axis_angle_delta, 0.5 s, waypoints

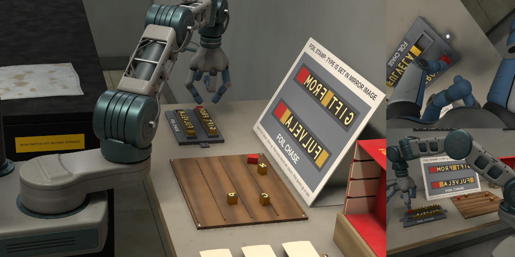R 538 421 52, 0 0 -100, 100 -6 0, 26, tips 0 -23 158, 125 0 136, 0 22 157, 24 0 98. Base. Camera -18 -1222 758, 27 87 -42, 96 -28 5

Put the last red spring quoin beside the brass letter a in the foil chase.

position: 0.5 -5.9 0.6; rotation: 0.01 0.01 1.00 12.9; gripper: 2.5; thumb: 0.0 0.1 -0.1; index: 0.1 0.0 -0.1; middle: 0.0 0.0 0.0; ring: 0.0 0.0 0.0
base: 0.0 0.0 0.0
